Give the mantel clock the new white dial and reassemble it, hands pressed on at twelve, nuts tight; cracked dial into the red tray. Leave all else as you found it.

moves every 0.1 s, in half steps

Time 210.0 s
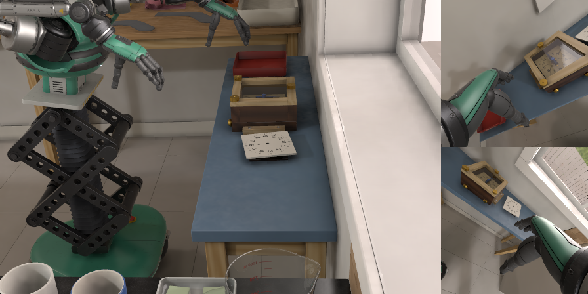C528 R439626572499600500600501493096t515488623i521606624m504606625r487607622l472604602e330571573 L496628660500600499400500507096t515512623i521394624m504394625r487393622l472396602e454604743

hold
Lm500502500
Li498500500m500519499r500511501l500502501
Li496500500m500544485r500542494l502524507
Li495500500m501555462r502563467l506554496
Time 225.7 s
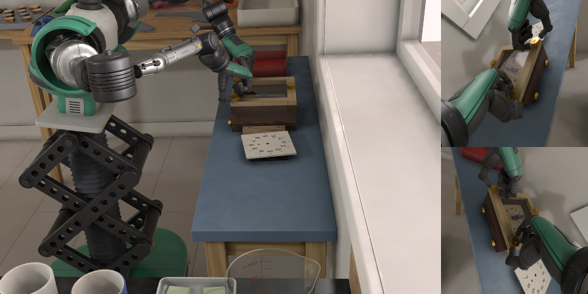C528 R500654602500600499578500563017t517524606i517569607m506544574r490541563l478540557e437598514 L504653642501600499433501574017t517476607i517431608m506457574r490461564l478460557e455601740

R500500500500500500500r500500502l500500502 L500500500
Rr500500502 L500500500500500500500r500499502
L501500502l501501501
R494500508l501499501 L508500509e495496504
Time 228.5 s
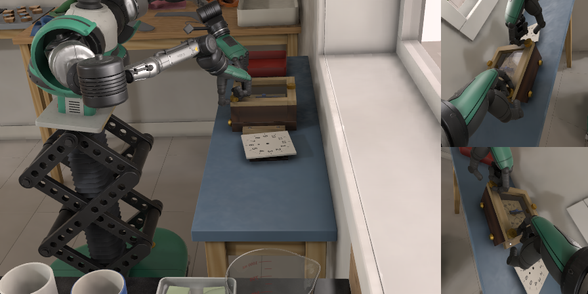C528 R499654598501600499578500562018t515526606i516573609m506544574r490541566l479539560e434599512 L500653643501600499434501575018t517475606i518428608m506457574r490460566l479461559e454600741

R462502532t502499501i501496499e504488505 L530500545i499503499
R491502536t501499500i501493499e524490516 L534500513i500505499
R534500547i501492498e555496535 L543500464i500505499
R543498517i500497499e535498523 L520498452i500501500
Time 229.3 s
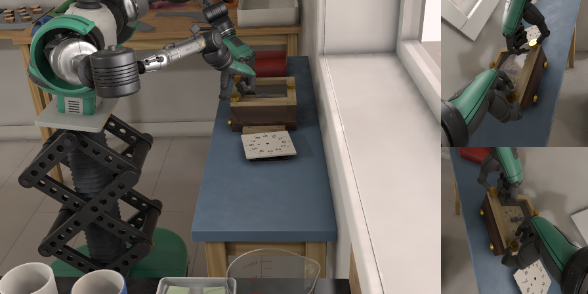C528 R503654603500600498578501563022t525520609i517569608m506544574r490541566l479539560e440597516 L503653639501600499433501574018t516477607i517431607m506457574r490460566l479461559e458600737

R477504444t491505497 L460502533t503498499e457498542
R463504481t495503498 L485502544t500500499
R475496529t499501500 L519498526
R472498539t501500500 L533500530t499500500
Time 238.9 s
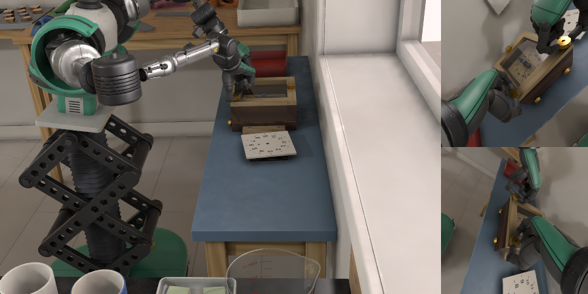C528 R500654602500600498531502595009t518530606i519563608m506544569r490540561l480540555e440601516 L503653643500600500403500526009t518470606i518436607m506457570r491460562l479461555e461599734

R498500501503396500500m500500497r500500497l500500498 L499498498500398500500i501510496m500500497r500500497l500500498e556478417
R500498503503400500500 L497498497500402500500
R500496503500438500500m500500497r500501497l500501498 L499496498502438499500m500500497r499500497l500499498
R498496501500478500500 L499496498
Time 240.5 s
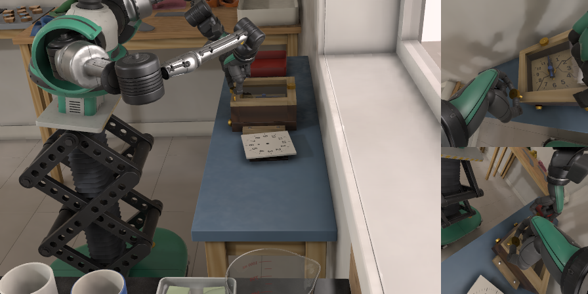C528 R500647602500600499472501596010t518530607i518563608m506545563r490543556l478542551e449603523 L503646643501600500405501467009t518470606i518437608m506455563r490457556l478459551e469594720

R483488464500554500500 L493490535498556501500t500493497i502509496e447504583
R478496458500566500500 L492496543498568501500e431514595
R478498458500568500500i502491495 L492498543500570500500
R478502458500568500500 L492502543500572500500i501508496
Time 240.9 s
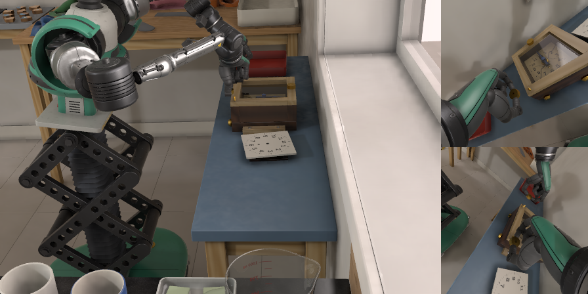C528 R496646594500600499516501599010t518530607i518563608m506545563r490543556l478542551e435602513 L502645651500600500401500512009t518470606i518437608m506455563r490457556l478459551e457596738

R481510459500568500500 L492510543500572500500
R481530459501566502500 L493526542500570500500
R484554462500562503500 L492548540500566500500
R487578469498550501500 L496574532500554500500
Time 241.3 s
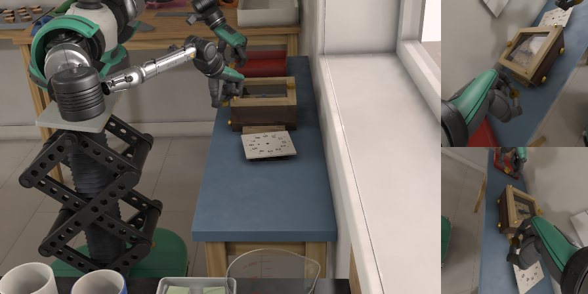C528 R492652585500600499560501580010t518530607i518563608m506545563r490543556l478542551e420604506 L500651660500600500419500559009t518470607i518437608m506455563r490457556l478459551e441603750

R490592479500536500500 L498592525500540500500
R493588485500524500500 L499592517500528500500
R494574490500516500500 L499578511500518500500e495512504
R498556494500510500500 L498560507500510500500
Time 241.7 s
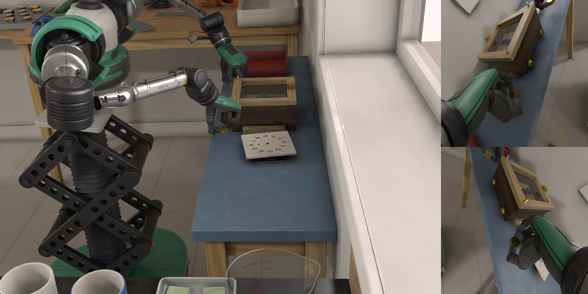C528 R490670582500600500575501566010t518530607i518563608m506545563r490543556l478542551e416608505 L500669664500600500434500575009t518470607i518437608m506455563r490457556l478459551e438608752

R499546498 L498546504
R500534500e506502500 L498534501500502500500
R500524500e507498502 L500524500
R500510500 L500512500
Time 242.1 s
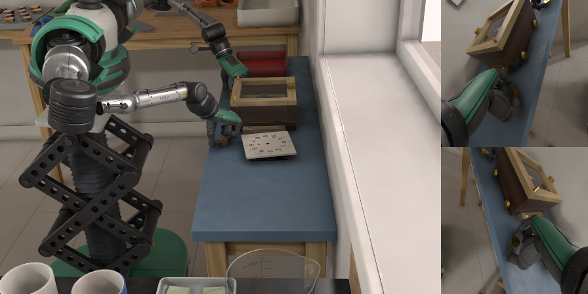C528 R490678582499600500576501565010t518530607i518563608m506545563r490543556l478542551e417609505 L500677664500600500436500577009t518470607i518437608m506455563r490457556l478459551e439609752

L499504498
hold
hold
Rt500505498i501493497 Lt500495498i501506498
R502500499t500502499i500498499 Lt500498499i500502499
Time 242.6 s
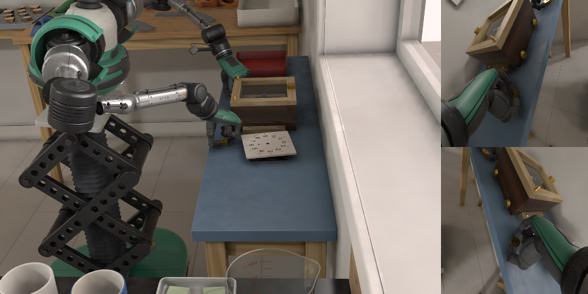C528 R490678582500600500576500565010t518530606i518563608m506545563r490543556l478542551e417609505 L500677664501600500436500577010t518470606i518436608m506455563r490457556l478459551e439609752

Rt500499500i500501500 Lt500501500i500499500
Rt500498500i500501500 L500500500t500502500
Rt500497500i500502500 Lt500503500i500498500
R500496500t500497500i500502500 L500496500t500503500i500497500
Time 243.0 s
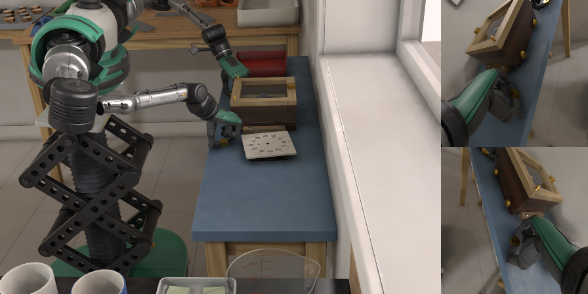C528 R490678582499600500576501565013t518527606i518566608m506545563r490543556l478542551e417609505 L500677664500600500436500577013t518473606i518435607m506455563r490457556l478459551e439609752

R499482498t499495500i499505500m500500502r500499501l500499501 L499482498t499505500i499494500m500501502r500501501l500501501
R497466497499502498500t499497500m500499505r500499502 L502462496t499503500m500501505r500501502l501503503
R497450487499508498500m500498507r500498506l501498505 L506438492499502498500m500502507r500502506l500501504
R497438474500516500500m500499507r500499504l501499504 L509420489m500501507r500501504l500501503
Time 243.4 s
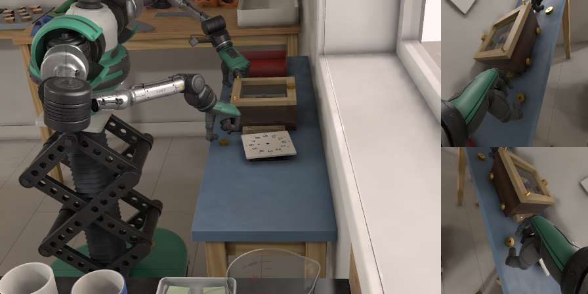C528 R490670580500600499578500562018t517524606i517570608m506543569r490542560l478540554e414608505 L501668663501600500437501577018t517476606i517430607m506457569r490459560l478460554e438607752

R496422461501522502500m500500506r500498506l501499506 L513406487500504500500m500500506r500503504l500500506
R496414454500526500500r500499505l500499504 L516402482r500501505
R496408451500528500500m500500502l500499504 L527410470501506502500
R497410453498528501500m500500501 L541428455500510500500m500500501e556470464
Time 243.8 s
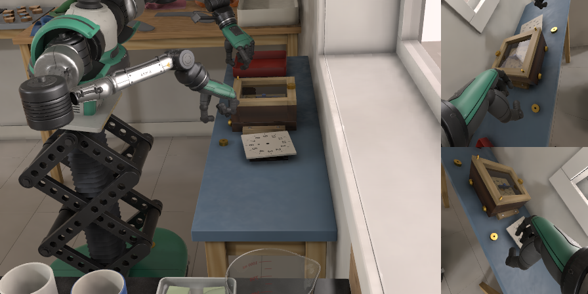C528 R489652570501600500589500546018t517524606i517570608m506543574r490540565l478539559e405606503 L505648658501600500439500580018t517476606i517430607m506456573r490460565l478461559e443603750

R498424460498524501500r500500501 L556458440500514500500l501500501e571474448
R499442467500520500500 L567484431500516500500r500500501e576486439
R500466482 L571498425500518500500e577494427
L572502424500518500500e574500420
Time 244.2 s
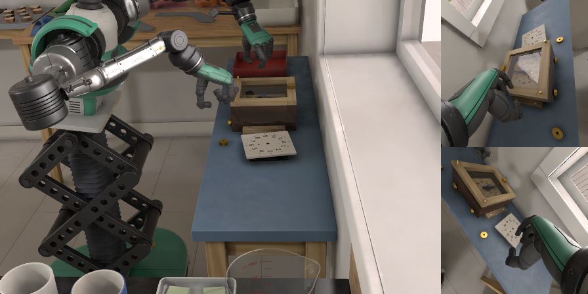C528 R489642565500600499594500535018t517524606i517570608m506543574r490540566l478539560e401605503 L519645643500600500450500586018t517476606i517430607m506457574r490460566l479461560e458599737

L571500423499518498500e567502415
L572502424499518498500
L572502424499518498500
L569502427499516498500
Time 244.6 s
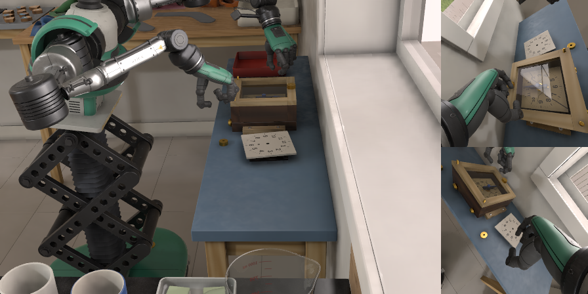C528 R489642565500600499594500535018t517524606i517570608m506543574r490540566l478539560e401605503 L534645627500600500462500592018t517476606i517430607m506457574r490460566l479461560e472600717

L560502437499514498500
L545502452499510498500
L525502474
L509500492500502497500
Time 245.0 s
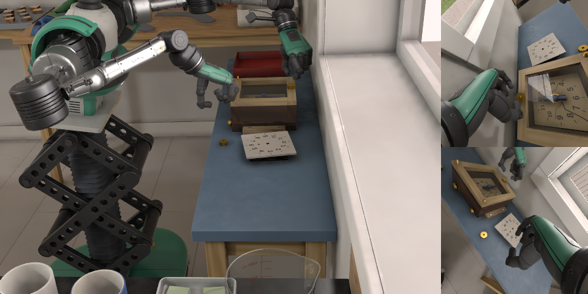C528 R489642565500600499594500535018t517524606i517570608m506543574r490540566l478539560e401605503 L542645618500600500467500595018t517476606i517430607m506457574r490460566l479461560e477602702

hold
hold
L501522502
L501542502e500512503
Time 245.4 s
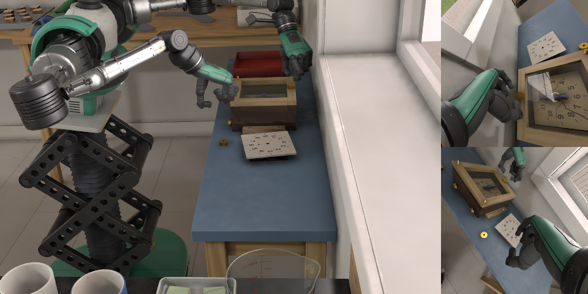C528 R489642565500600499594500535018t517524606i517570608m506543574r490540566l478539560e401605503 L542648619500600500468500595018t517476606i517430607m506457574r490460566l479461560e477603702

L501544502
L500530503
L498518501
hold
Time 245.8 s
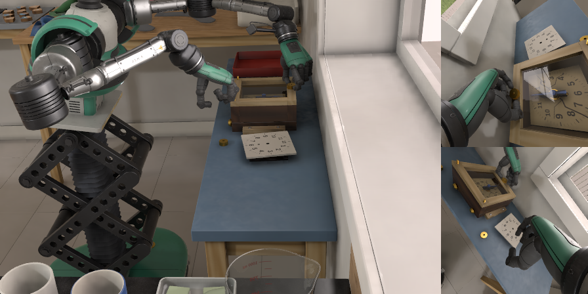C528 R489642565500600499594500535018t517524606i517570608m506543574r490540566l478539560e401605503 L542653619501600500468501595018t517476606i517430607m506457574r490460566l479461560e477606702

L500500500
hold
Lt500497500i500502500
Lt501495500i501505500
hold
Li500505500
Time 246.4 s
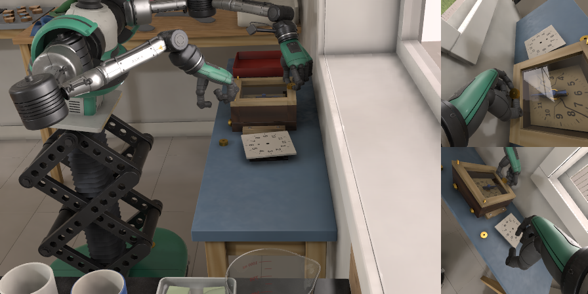C528 R489642565500600499594500535018t517524606i517570608m506543574r490540566l478539560e401605503 L542653619501600500468501595012t517472606i518433607m506457574r490460566l479461560e477606702

Li500505500
Lt500499500i500499500
Lt500498500i500499500
Lt499501500i500501500
Lt500495497i501509497m500500499r500500498l500500498
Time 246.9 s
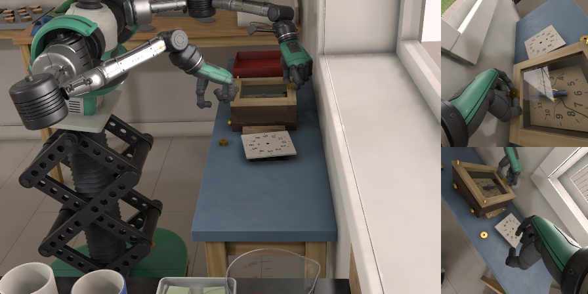C528 R489642565500600499594500535018t517524606i517570608m506543574r490540566l478539560e401605503 L542653619501600500468501595010t517471606i517434608m506457574r490460566l479461560e477606702

Lt501488494i503515493m500500497r500500497
L500500500t502483492i504518490r500500497l501500497
L498500501500498500500m500500497r500500497
Lt502483492i504518490m500500497r500500497l501499497
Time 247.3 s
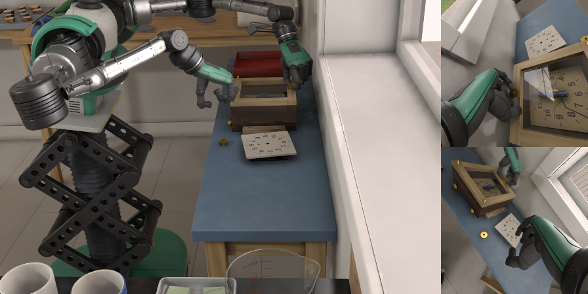C528 R489642565500600499594500535018t517524606i517570608m506543574r490540566l478539560e401605503 L542653619501600500467501594008t517470606i518436608m506457570r490460562l479461557e477606702

L500500500500498500500m500500497r500500497
Lm500500497r500500497l500500498
L500500500500498500500m500500497r500500497l500500498
L498500501500492500500
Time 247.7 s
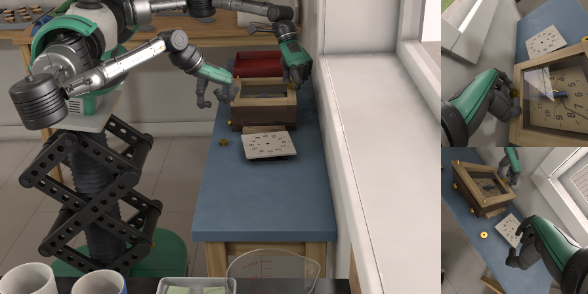C528 R489642565500600499594500535018t517524606i517570608m506543574r490540566l478539560e401605503 L542653619500600500465500594008t517470606i517436608m506456566r490460559l479460554e477605702

L500500503500464500500m500500497r500499498l500499498
L500500503500434500500
L500500503500416500500e492448515
L497502503500412500500m500499498r499499499l500499499
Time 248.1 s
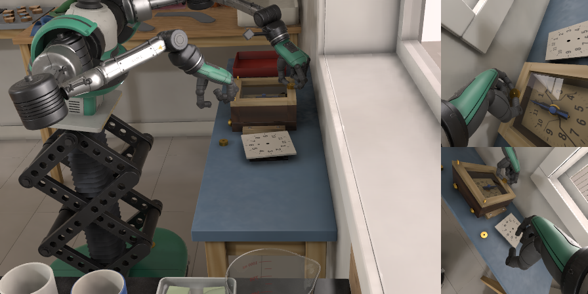C528 R489642565500600499594500535018t517524606i517570608m506543574r490540566l478539560e401605503 L542653619500600500426500568008t518470606i518436608m506456564r490459557l479459552e476599705

L498502501499412498500e501478486
R500500500 L498502501499404498500
L497500500500394500500m500499500r500498499
L497500500500390500500e509482420
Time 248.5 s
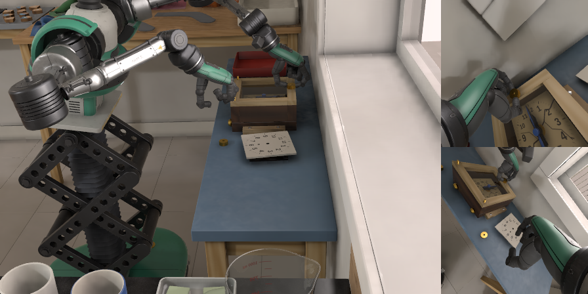C528 R489642565500600499594500535018t517524606i517570608m506543574r490540566l478539560e401605503 L541653619500600500400500503009t518470606i518436608m506455563r490458556l478458551e477595699

L497500500500390500500
L499500498500390500500
L499500498500398500500e497514393
L497500500500434500500
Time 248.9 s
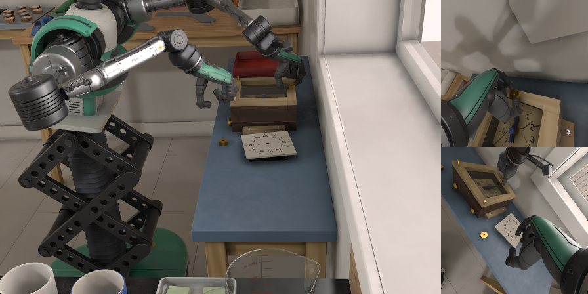C528 R489642565500600499594500535018t517524606i517570608m506543574r490540566l478539560e401605503 L541653619501600500423501436009t517470606i518436608m506455563r490457556l478458551e478595678

hold
hold
hold
L501500502t501491496i502510495
Lt499500500i500501500
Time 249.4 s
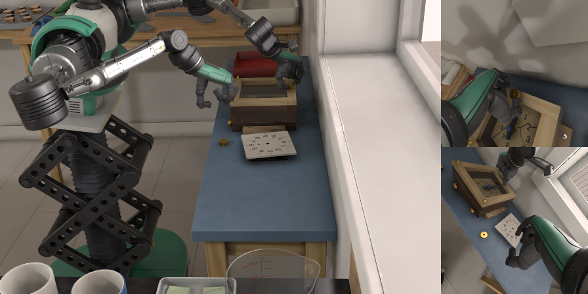C528 R489642565500600499594500535018t517524606i517570608m506543574r490540566l478539560e401605503 L541653619501600500427501432009t517470606i518436608m506455563r490457556l478458551e477595675

L501498502t500501500i500499500
L501498502498506501500t500502500i500498500
L503500500498546501500t500502500i500497500
L503500500500588503500t499503500i499497500e503486591
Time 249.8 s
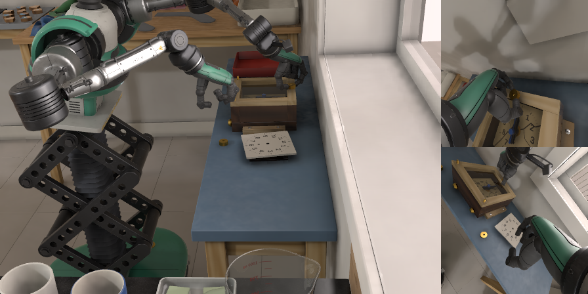C528 R489642565500600499594500535018t517524606i517570608m506543574r490540566l478539560e401605503 L541653619501600500414501449013t517473606i518434609m506455563r490457556l478458551e478595679

L501498502500610503500t499505500i499496500
L500498503500608500500e496500598
L498500501499570498500m500500501r500500501l500500501
L500498500497528500500t500499500m500501505r500502504
